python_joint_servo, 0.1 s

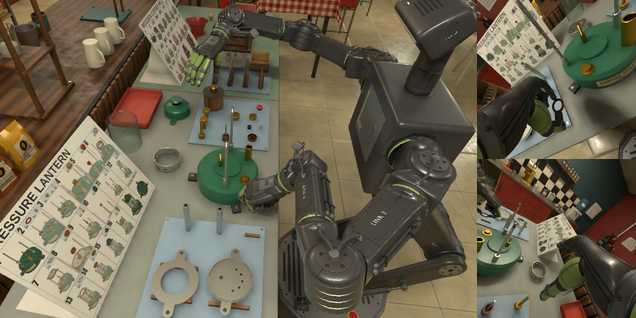R joints 83 52 -66 80 122 -62 -45, 565 -187 252, 16 35 -92, 36 85 39, 96, tips 15 -12 123, 21 106 124, 4 106 125, -13 107 122, -28 104 102. L joints 91 52 -106 143 40 -84 97, 370 152 72, 1 1 -100, -100 1 -1, 15, tips 17 -25 107, 18 -66 108, 6 -44 64, -10 -42 58, -22 -41 52. Torso joints 352. Base. Camera 408 705 808, 3 -71 -71, -99 -9 5
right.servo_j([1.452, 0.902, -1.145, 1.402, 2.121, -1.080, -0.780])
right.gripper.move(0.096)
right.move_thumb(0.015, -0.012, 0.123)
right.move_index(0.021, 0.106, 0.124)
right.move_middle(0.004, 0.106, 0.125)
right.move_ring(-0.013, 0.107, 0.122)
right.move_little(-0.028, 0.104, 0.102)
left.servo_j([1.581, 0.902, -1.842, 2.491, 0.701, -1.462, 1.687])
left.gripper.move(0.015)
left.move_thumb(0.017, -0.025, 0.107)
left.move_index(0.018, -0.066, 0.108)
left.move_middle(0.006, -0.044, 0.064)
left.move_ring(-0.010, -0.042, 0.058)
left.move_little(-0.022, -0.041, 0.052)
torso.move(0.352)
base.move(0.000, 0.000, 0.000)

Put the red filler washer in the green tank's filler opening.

right.servo_j([1.451, 0.902, -1.145, 1.402, 2.122, -1.080, -0.781])
left.servo_j([1.595, 0.790, -1.809, 2.468, 0.761, -1.546, 1.768])
left.gripper.move(0.000)
left.move_thumb(0.017, -0.028, 0.106)
left.move_index(0.018, -0.061, 0.106)
left.move_ring(-0.010, -0.041, 0.058)
left.move_little(-0.021, -0.041, 0.053)
